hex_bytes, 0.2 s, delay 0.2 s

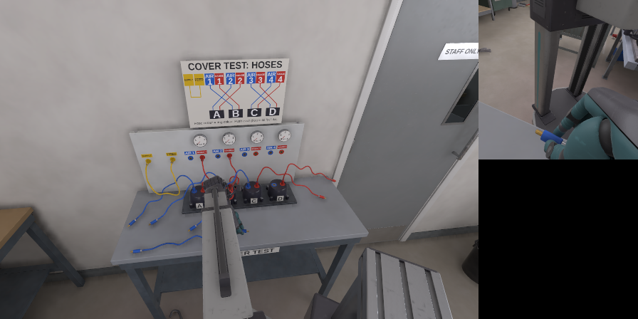R 8 775 580, 41 89 21, 14 16 -98, 0, tips 19 44 121, 15 66 122, 7 33 70, -7 28 64, -17 29 65. Base. Head -64 35. Camera 1696, 0 58 82, 100 0 0

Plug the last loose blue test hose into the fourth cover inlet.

97C72582386A712A18FFF800800800800800800800800800800800800800800800800800800800800
